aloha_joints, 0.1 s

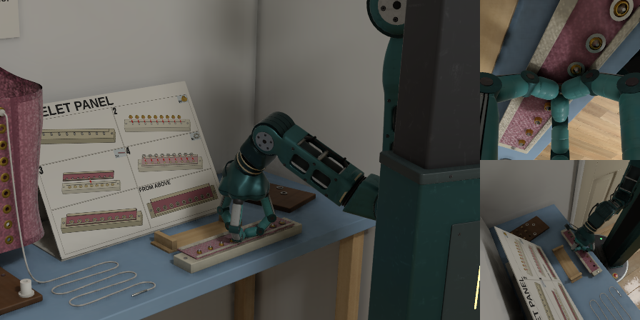R joints -42 -11 128 -13 -79 -162, 309 175 771, 1 1 -100, -93 -37 -1, 6, tips 0 -11 134, 10 6 134, -10 6 134. Torso joints 617. Base. Camera -1028 729 1391, 88 -36 -30, -37 -93 3
[-0.738, -0.186, 2.239, -0.230, -1.379, -2.821, 0.04, 0.000, -0.011, 0.134, 0.010, 0.006, 0.134, -0.010, 0.006, 0.134, 0.617, 0.000, 0.000, 0.000]

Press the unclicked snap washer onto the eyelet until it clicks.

[-0.737, -0.188, 2.210, -0.229, -1.362, -2.819, 0.00, 0.000, -0.007, 0.133, 0.003, 0.002, 0.131, -0.003, 0.002, 0.131, 0.616, 0.000, 0.000, 0.000]
